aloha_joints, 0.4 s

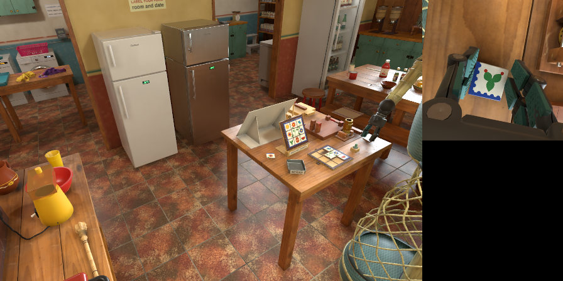R joints 114 59 16 131 57 21 3, 457 -274 37, 10 38 -92, 97 -24 0, 51. Torso joints 833. Base. Camera -76 1477 1001, 68 -51 -53, -62 -78 -5
[1.993, 1.032, 0.277, 2.292, 0.987, 0.360, 0.054, 0.45, 0.833, 0.000, 0.000, 0.000]

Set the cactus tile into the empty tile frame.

[2.116, 0.881, 0.171, 2.314, 1.198, 0.255, -0.187, 0.37, 0.833, 0.000, 0.000, 0.000]
